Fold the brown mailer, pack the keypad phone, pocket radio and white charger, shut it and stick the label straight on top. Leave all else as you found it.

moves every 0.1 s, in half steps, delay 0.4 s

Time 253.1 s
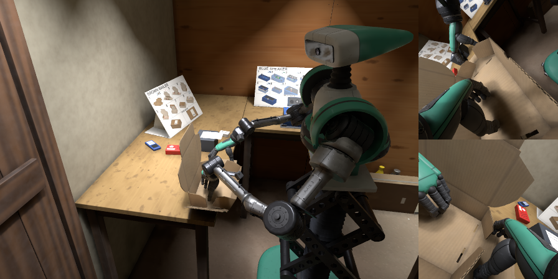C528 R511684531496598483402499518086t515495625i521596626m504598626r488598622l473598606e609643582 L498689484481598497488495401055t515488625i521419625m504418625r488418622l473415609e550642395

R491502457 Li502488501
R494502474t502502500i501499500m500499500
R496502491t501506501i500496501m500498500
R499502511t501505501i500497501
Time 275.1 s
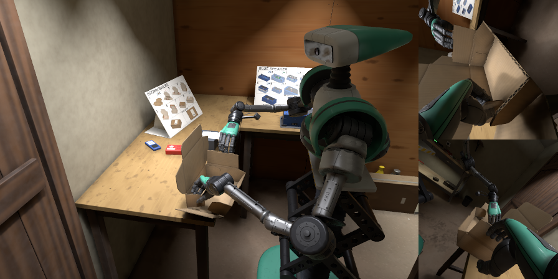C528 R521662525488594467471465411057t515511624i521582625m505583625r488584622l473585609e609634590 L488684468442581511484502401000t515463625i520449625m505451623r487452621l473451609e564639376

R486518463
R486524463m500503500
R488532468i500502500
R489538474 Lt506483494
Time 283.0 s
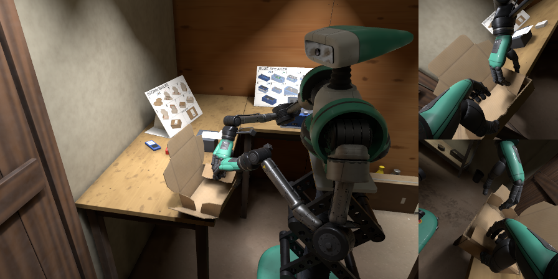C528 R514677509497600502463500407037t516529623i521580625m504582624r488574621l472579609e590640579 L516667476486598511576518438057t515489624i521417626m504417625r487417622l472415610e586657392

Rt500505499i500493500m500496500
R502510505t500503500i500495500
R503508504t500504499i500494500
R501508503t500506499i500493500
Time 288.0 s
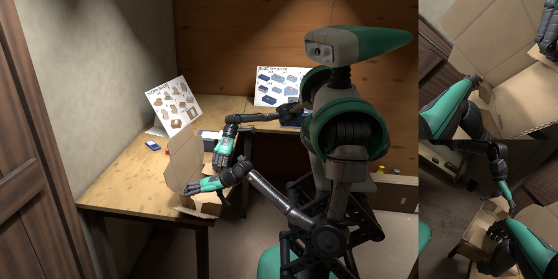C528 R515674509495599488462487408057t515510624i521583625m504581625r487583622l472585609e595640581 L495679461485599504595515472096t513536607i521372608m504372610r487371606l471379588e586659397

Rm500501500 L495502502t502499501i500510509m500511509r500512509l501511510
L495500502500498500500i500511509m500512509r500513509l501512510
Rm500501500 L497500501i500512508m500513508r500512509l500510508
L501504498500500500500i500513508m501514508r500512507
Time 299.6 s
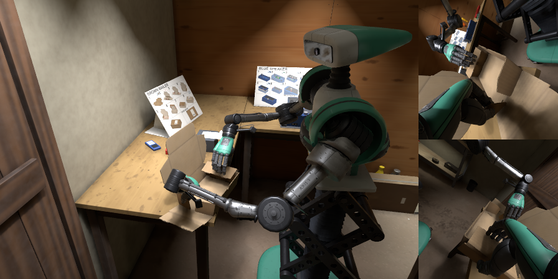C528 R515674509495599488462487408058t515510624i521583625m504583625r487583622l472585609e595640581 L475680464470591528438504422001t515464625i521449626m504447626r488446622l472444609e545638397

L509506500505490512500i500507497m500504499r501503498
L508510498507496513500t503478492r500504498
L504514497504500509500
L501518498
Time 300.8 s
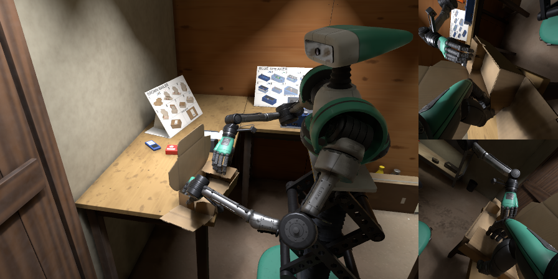C528 R515674509495599488462487408058t515510624i521583625m504583625r487583622l472585609e595640581 L479683466449582525456500410000t514464624i521452625m504450625r487449622l472451609e558644387

R499514502
R499508502m500498500 Lt504478491i499506497m500502499r501504498
hold
hold
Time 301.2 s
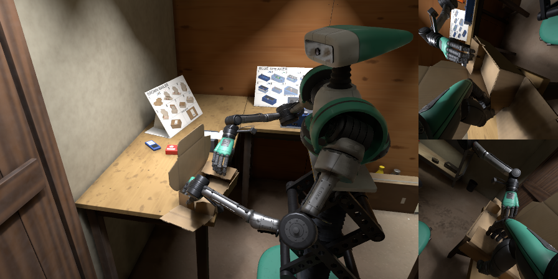C528 R515675509495599487462486408058t515510624i521583625m504584625r487583622l472585609e595640581 L479683466449582525456500410000t514464624i521452625m504450625r487449622l472451609e558644387

R501508498500508500500m500497499
R502512496500514500500
R503512499503512499500m500497500
R501510503506504497500
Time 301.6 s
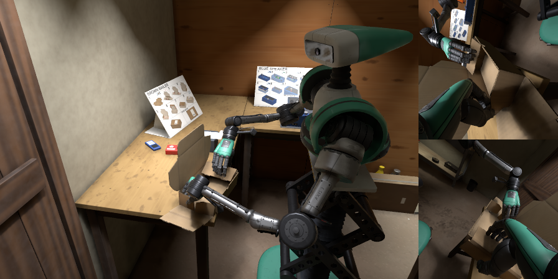C528 R515676510495599488462487408058t515510624i521583625m504584625r487583622l472585609e596641581 L479683466449582525456500410000t514464624i521452625m504450625r487449622l472451609e558644387

R498510504509500496500
R498508504509500496500
R500508504509500496500m500496500
R500508504507500495500
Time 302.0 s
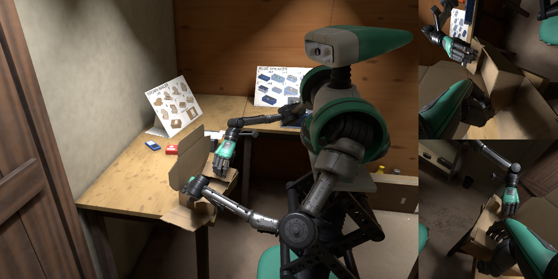C528 R516678509494599489455487411058t515510624i521584625m504584625r487583622l472585609e598641581 L479683466449582525456500410000t514464624i521452625m504450625r487449622l472451609e558644387

R499506502505500496500i500499500
hold
hold
R496504498506500497500t500504500i500497500m501498499r500497500l500498500
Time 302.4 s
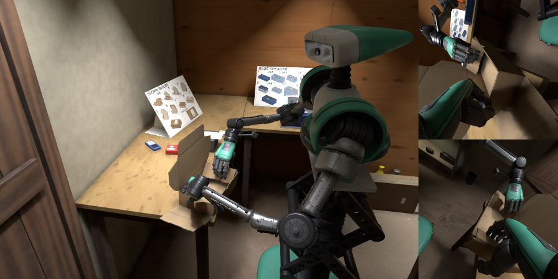C528 R516680510497600495455494411058t515510624i521584625m504584625r487583622l472585609e596641581 L479683466449582525456500410000t514464624i521452625m504450625r487449622l472451609e558644387

R494506494512500495500t500506500i500495500m500499499r500495500l500496500
R490506493513500493500i500495500r500495500l500496500
R490506493513500493500t500505500i500501500r500495500l500496500
R490504493512500495500t500504500r500495500l500496500 Lt504477492i499505498m500501500r501505498
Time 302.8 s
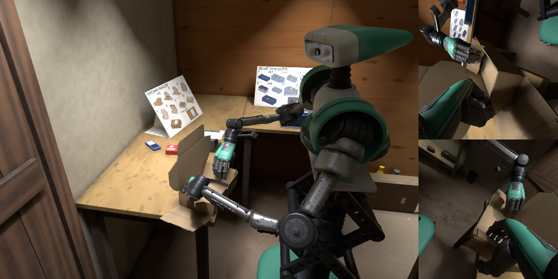C528 R516680510499600497455497411058t515510624i521583625m504583626r487583622l472585609e595641580 L479683466449582525456500410000t514464624i521452625m504450625r487449622l472451609e558644387

R491506495509500496500r500495500l500496500
R495506497509500496500t500503500r500501500l500496500
R496508500509500496500t500503500r500502500l500496500
R495508502510500494500t500503500r500502500l500496500
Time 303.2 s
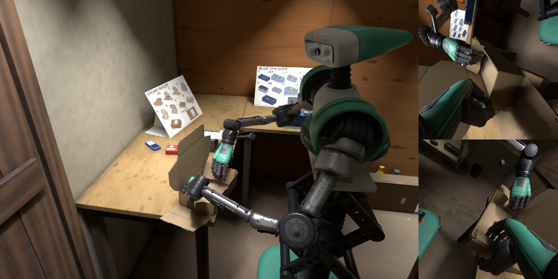C528 R515681509503600506455507411049t515517624i521580625m504582625r487578622l472580609e590641577 L479683466449582525456500410000t514464624i521452625m504450625r487450622l472451609e558644387

R496510503510500494500t500503500l500495500
R498514504503500499500t500503500l500495500
R499518502492500502500t500503500l500495500
R502520505486498506500l500495500
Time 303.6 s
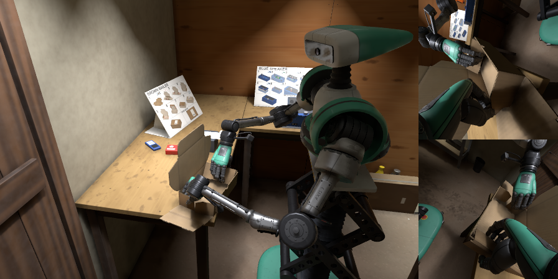C528 R514683509506599513456514411047t515520624i521582625m504582625r487577622l472575609e586641575 L479683466449582525456500410000t514463625i521451625m504449625r487449622l472451609e558644387

R501518507485498508500t500502500l500495500 Lt505477491i499506497m500502499r502506497
R501516507484496509500t500502500l501494500
R502512508485496508500t500502500l501500500
R502508508489494503500t500502500
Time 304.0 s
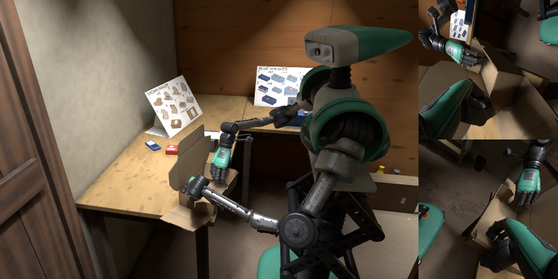C528 R514685509506599512456513411044t515523624i521582625m504582625r487577621l472569609e586642575 L479683466449582525455500410000t514463625i521451625m504449625r487449622l472451609e558644387

R502506505496492500500t500503500 Lr500505497
R500504504498490499500
R500502504501492498500t499502500
R500502504501496498500t499502500
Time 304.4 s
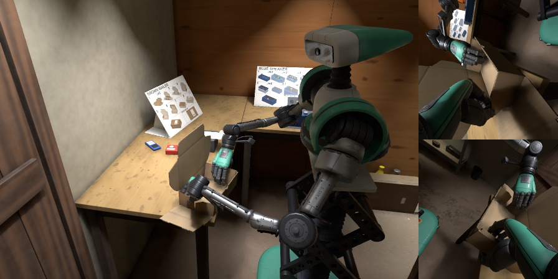C528 R515688510500600501458501409042t515525624i521582625m504582625r487577622l472566610e592643577 L479683466449582525455500410000t515463624i521451625m504449625r488449622l472451609e558644387

R501502503500498500500t500502500
Rt500502500
R499500502t500502500
Rt500502500
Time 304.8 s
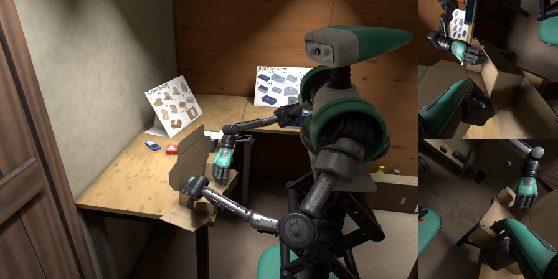C528 R515688511500600500464500407039t515528624i521582625m504582625r487577622l472568610e592642578 L479683466449583525456500410000t514463624i521451625m504449625r487449621l472451609e558644387

Rt500502500
hold
Rt500502500
hold
Rt500500499i499498500l500510500
Rt501511496i499491500m500496500r500498500
Rt502523490i499484498m500492499r500496500
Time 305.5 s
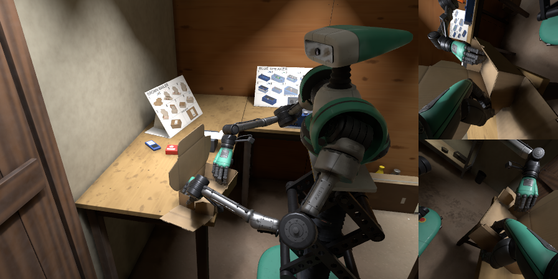C528 R515688511500600500465500406035t515532624i521582625m504582625r487577622l472569610e593642578 L479683466449583525456500410000t514463624i521451625m504449625r487449621l472451609e558644387

Rt504530486i500480497m500490499r500495499l501501499
Rt502520491i500487498m500494499r500498500l501500500
Rt502519491i500487498r500502500
Rt502519490i499486497m500498499l500499500
Rt502522489i499483496m501494499r500496499l500499500
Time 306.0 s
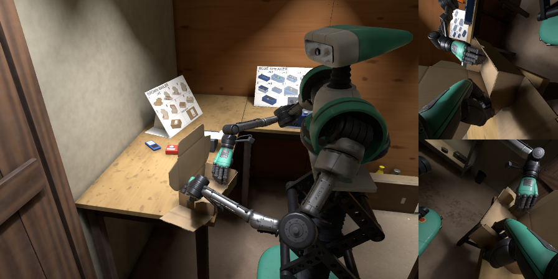C528 R516689512500600500465500406024t516539622i521577625m504579624r487576622l472578610e593642578 L479683466449583525456500410000t514463624i521451625m504449625r487449621l472451609e558644387

Rt502523489r500495499
Rl500499500
Rt502522489i500483496m500495499r500497500
Rt502522489
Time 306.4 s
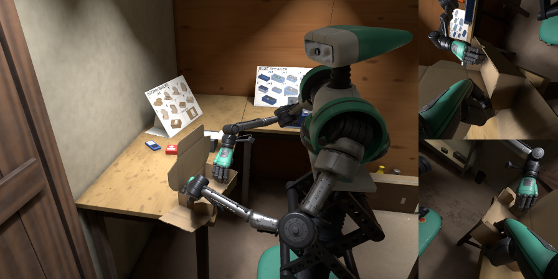C528 R516689512500600500465500406015t517544621i521574625m504573624r487575621l473578610e593642578 L478683466449583525456500410000t515463624i521451625m504449625r487450621l472451609e558644388

Rm500495499r500497500l500499500 Lt504477490m500501500
hold
Rt502523488i500483496m500495499r500497500l500499500
hold
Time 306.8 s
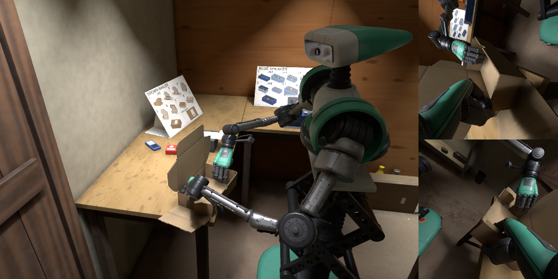C528 R516689512500600500465500406011t516546621i520572625m505571624r487570620l473576609e593642578 L478683466449583525456500410000t515463624i521451625m504449625r487450621l472451609e558644388

hold
Ri499483495m500494498r500497499l500499500
hold
Lt503481493i500506498r501503499
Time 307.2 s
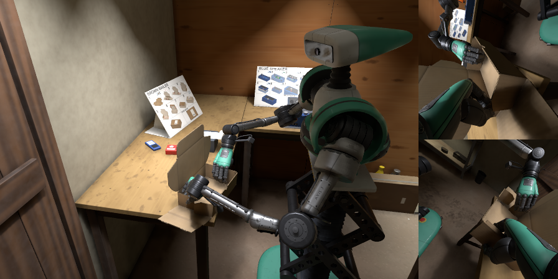C528 R516689512500600500465500406009t516546621i521571625m504570624r487568621l473575609e593642578 L478683466449583525456500410000t515462624i521450625m504449625r487450621l472451609e558644388

L500506500t501493498i500502500m500501500r500501500
R497500496500500500500t502523488i500483495l500498500 L500502500t500501500i500499500m500499500r500499500
L501498498t500502500m500499500r500499500l500498500
L501492498t500502500i499499500m500498500r500498500l500497500
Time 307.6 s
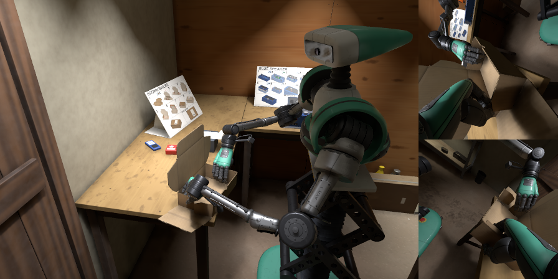C528 R516689512500600500465500406008t516546621i521570625m504569624r487567621l473574609e593642578 L478683466449583525456500410000t515462624i521450625m504449625r487450621l472451609e558644388

Ri500482495m500493498r501497500l500498500 L503474499t500502500i500498500m500497500r500497500l500496500
L506454497t500504500i500494501m500493500r500493500l500495500
L510438490t500510500i500488500m500488500r500489500l500484500
R499500502t501521489m500493497r500496499l500498500 L511434479501498498500t500514500i500482500m500488499r500485500l501485500
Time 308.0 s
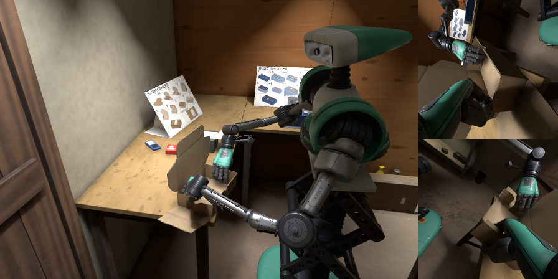C528 R515689511500600500465500406006t516548621i521570625m504569624r487567621l472573609e593642578 L478683466450583524456500410001t514464624i521448626m504448625r487450621l472450609e558644387

R493500510500496500500 L505456457502494488500t501517500i500481500m500484500r500483501l500480500
R484498517500490500500 L498488436505490473500t501518500i500481499m500486500r500481501l500486500
R474500527503486499500i499482495r500495499l500498500 L492504426508488468500t500518500i500482499m500484501r500479500l499479499
R465500536503482499500 L491508425508486468500t500517500i500483499m500482500r500482500l501484499
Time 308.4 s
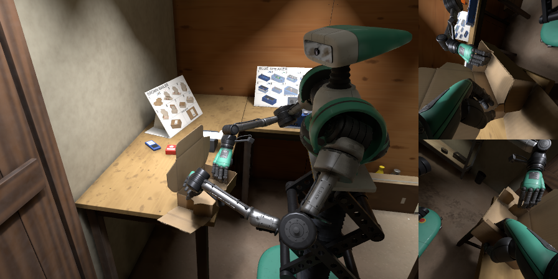C528 R515689511500600500465500406005t516549621i521569625m504568624r488566621l472571609e593642578 L480674464450583524456500410012t514469624i521443626m504442625r487443621l472443609e557642385

R459500542500478500500 L492508423506486467500t500510500m500485500r500487500
R457498545500474500500m500493497l500498500 L493508424506486464500t500503500
R457500545502476501500 L493508424505486466500l500497499
R460500540502478501500 L492508423506488467500
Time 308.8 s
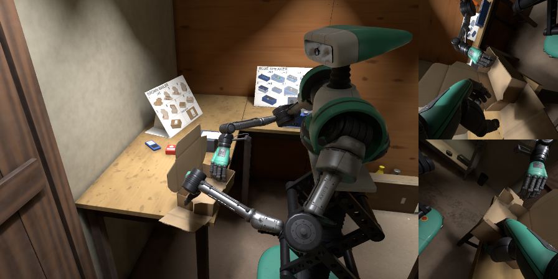C528 R513688514500600499469499405004t516549621i521569625m504568624r488566621l472569609e590641578 L480669454459588524461507408048t515487624i521422626m504426625r487424622l472423610e558638380

R468500530502482501500t502521489l500501500 L493512424508488468500
R477500522500488500500 L493520428510486469500
R489500512500494500500 L496546444516486475500
R497498505502498501500i500482494l501499500 L500572462521488482500
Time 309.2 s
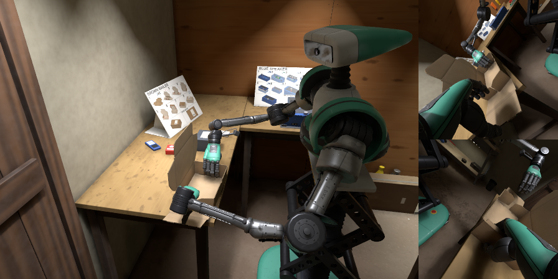C528 R503689524500600500488500401004t516549621i521568625m504567624r487565621l472567609e581638575 L479671436482595526476522405075t515499625i521408625m504409625r487408622l473409608e558635377

R500498500 L504580480521490491500
L503568490517492498500
L504542497509494500500
hold
